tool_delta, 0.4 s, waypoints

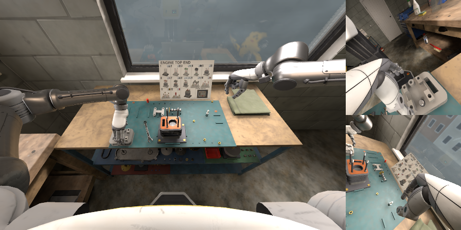R 287 369 443, 0 100 0, -58 0 82, 11, tips 15 31 134, 17 70 135, 7 47 80, -11 43 71. L -289 569 347, -6 100 3, 0 -3 100, 102, tips 10 5 132, 25 -111 134, 7 -114 133, -11 -118 129. Base. Head 0 50. Camera 668, 0 77 64, 100 0 0

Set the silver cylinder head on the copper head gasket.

R500500500500500500501i500500500m500500501r500500500 L522510524498501499502t498510498i500493498m500496499r500500500 B500500500
